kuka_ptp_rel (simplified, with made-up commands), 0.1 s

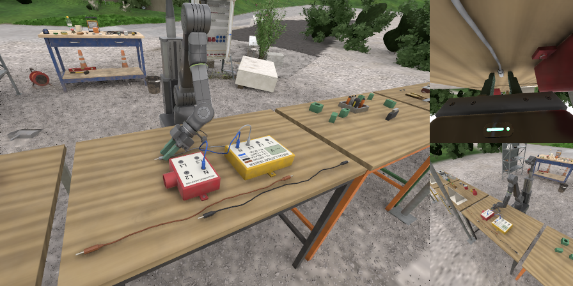R joints 5 35 112 -69 53 -42, 477 -232 21, 2 -74 -67, 100 3 0, 28. Torso joints 369. Base. Camera 1109 -349 506, -73 39 -56, 43 90 6

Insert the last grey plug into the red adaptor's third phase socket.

PTP_REL {A1 0.01, A2 0.18, A3 0.08, A4 -0.20, A5 -0.10, A6 0.31}
